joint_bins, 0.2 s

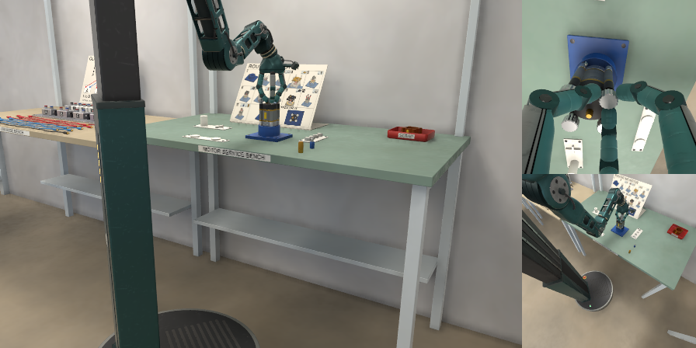R joints -43 22 92 -21 -80 -150, 451 295 1002, 0 0 -100, -98 -17 0, 21, tips 0 -19 151, 16 9 151, -17 10 152. Torso joints 826. Base. Camera -227 -1204 1166, 38 89 -26, 92 -39 0

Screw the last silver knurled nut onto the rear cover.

131 126 131 145 134 102 33 128 127 128 127 128 129 131 127 129 128 128 128 128
